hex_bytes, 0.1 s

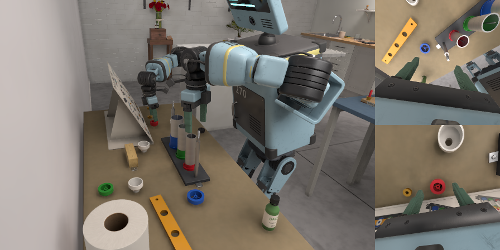R -155 567 1230, 14 99 5, 35 0 -94, 72. L 44 368 752, 6 100 -3, 50 0 86, 88. Base. Camera 1513, 2 45 89, 100 -4 0

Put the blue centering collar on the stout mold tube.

8008008008008008005967567368497FF832875340800800800
